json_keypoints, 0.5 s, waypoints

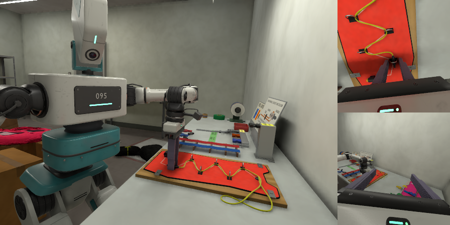R 321 -396 1177, 71 69 -12, 69 -72 -3, 128. L 396 125 830, 0 0 -100, 26 -97 0, 38. Base. Camera 730 -454 1131, -52 84 -16, 84 54 5
{"right": {"points": [235.4, -479.6, 1191.2, 269.4, -343.3, 1179.7, 372.2, -449.7, 1175.0]}, "left": {"points": [396.2, 125.2, 950.3, 403.6, 97.2, 830.3, 388.8, 152.9, 830.2]}, "base": [0.0, 0.0, 0.000]}

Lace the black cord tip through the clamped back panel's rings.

{"right": {"points": [235.2, -479.4, 1191.4, 269.2, -343.1, 1179.9, 372.0, -449.5, 1175.2]}, "left": {"points": [388.5, 122.6, 950.3, 395.7, 94.6, 830.3, 381.1, 150.3, 830.3]}, "base": [-0.4, 0.0, 0.000]}
